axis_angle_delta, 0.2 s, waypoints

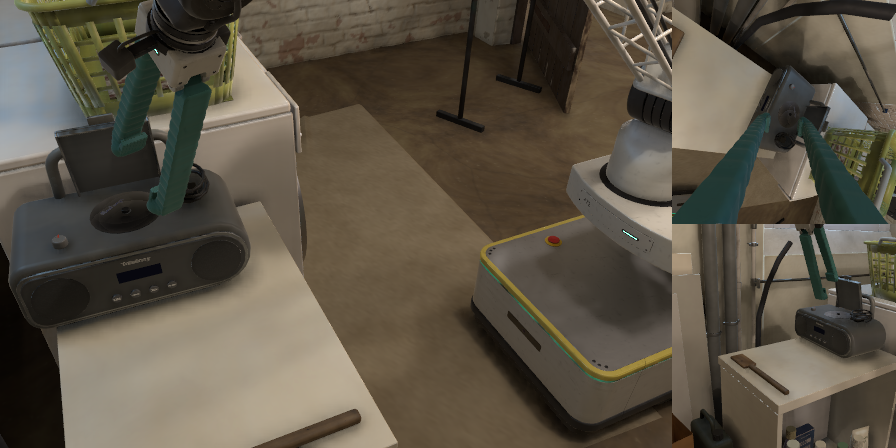R 1159 40 288, 19 -56 -81, 26 -77 59, 73. Camera 1189 806 738, -30 -73 -61, -92 39 -2

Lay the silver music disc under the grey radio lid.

done
